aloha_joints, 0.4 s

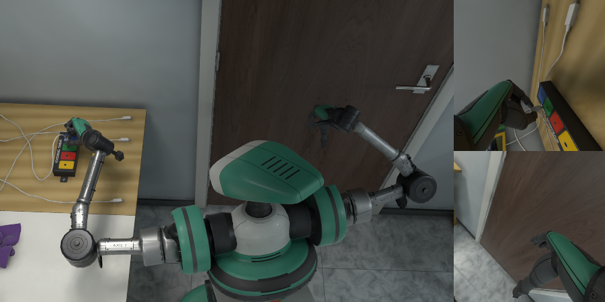R joints 142 90 -69 136 -80 100 -133, 397 -280 980, -1 1 -100, 100 0 -1, 96, tips 15 -12 123, 21 106 124, 4 106 125, -13 107 122, -28 104 102. L joints 81 87 -52 111 40 -64 1, 608 513 860, 20 74 -65, -97 26 0, 1, tips 16 -34 124, 16 -57 125, 6 -44 66, -10 -42 59, -21 -40 53. Torso joints 74. Base. Camera -551 363 2500, 51 -18 -84, -24 -97 6
[1.413, 1.511, -0.901, 1.939, 0.703, -1.123, 0.010, 0.02, 0.016, -0.034, 0.124, 0.016, -0.057, 0.125, 0.006, -0.044, 0.066, -0.010, -0.042, 0.059, -0.021, -0.040, 0.053, 2.472, 1.568, -1.199, 2.376, -1.388, 1.738, -2.316, 1.00, 0.015, -0.012, 0.123, 0.021, 0.106, 0.124, 0.004, 0.106, 0.125, -0.013, 0.107, 0.122, -0.028, 0.104, 0.102, 0.074, 0.000, 0.000, 0.000]

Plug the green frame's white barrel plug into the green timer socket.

[1.401, 1.508, -0.909, 1.938, 0.699, -1.120, -0.024, 0.00, 0.017, -0.040, 0.123, 0.017, -0.052, 0.124, 0.006, -0.044, 0.065, -0.010, -0.042, 0.059, -0.021, -0.040, 0.053, 2.472, 1.568, -1.199, 2.376, -1.388, 1.738, -2.316, 1.00, 0.015, -0.012, 0.123, 0.021, 0.106, 0.124, 0.004, 0.106, 0.125, -0.013, 0.107, 0.122, -0.028, 0.104, 0.102, 0.074, 0.000, 0.000, 0.000]
